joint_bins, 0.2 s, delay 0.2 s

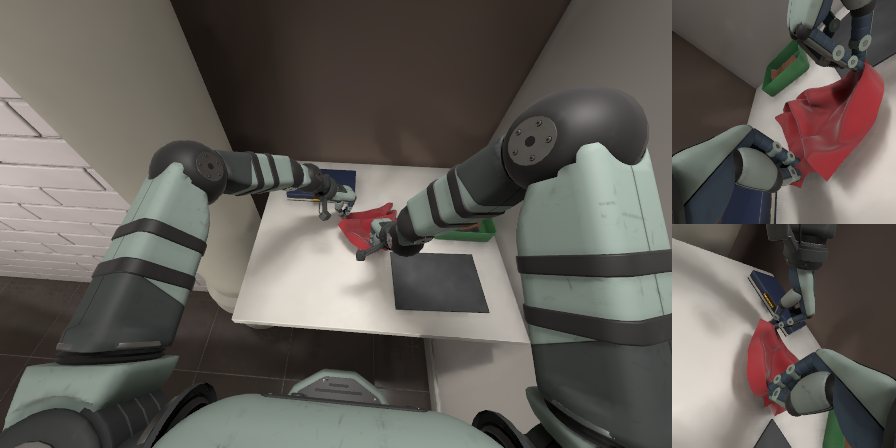R joints 126 -5 20 115 14 25 2, 492 -73 78, -1 1 -100, 98 20 0, 0, tips 14 35 104, 20 40 105, 5 37 104, -8 36 47. L joints 104 5 28 68 -3 -17 -59, 605 19 61, 0 0 -100, -53 85 0, 0, tips 13 -31 105, 21 -41 105, 5 -42 106, -8 -36 47. Torso joints 787. Base. Head 5 54. Camera 129 6 670, 58 5 -82, 8 -100 0

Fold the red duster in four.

138 130 130 134 127 123 126 0 128 128 128 128 128 128 128 128 128 128 128 128 144 137 127 152 134 140 136 0 128 128 128 128 128 128 128 128 128 128 128 128 128 128 128 128 128 128
